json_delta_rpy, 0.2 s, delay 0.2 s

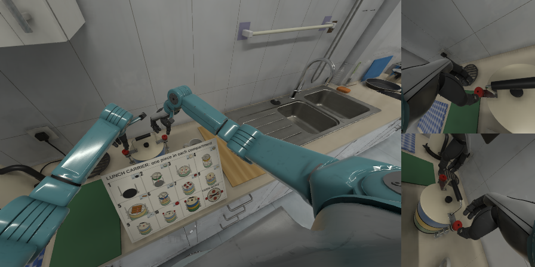R 611 -86 226, 0 0 -100, 74 67 0, 35, tips 15 22 125, 24 72 126, 6 72 126. L 600 94 226, 0 0 -100, -80 -61 0, 34, tips 15 -22 124, 24 -72 125, 7 -71 125. Base. Head -26 45. Camera 105 -36 683, 64 -31 -70, -44 -90 0

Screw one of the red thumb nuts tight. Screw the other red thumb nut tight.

{"right": {"position": {"x": 0.5, "y": 0.4, "z": -17.0}, "grip": 0.27, "thumb": {"thumb_x": 1.0, "thumb_y": 4.3, "thumb_z": -1.0}, "index": {"index_x": -0.5, "index_y": -1.5, "index_z": -0.5}, "middle": {"middle_x": 0.0, "middle_y": -1.0, "middle_z": -0.5}}, "left": {"position": {"x": 0.5, "y": 0.0, "z": -17.5}, "grip": 0.30, "thumb": {"thumb_x": 0.0, "thumb_y": -2.9, "thumb_z": -0.5}, "middle": {"middle_x": 0.2, "middle_y": 1.3, "middle_z": 0.2}}}
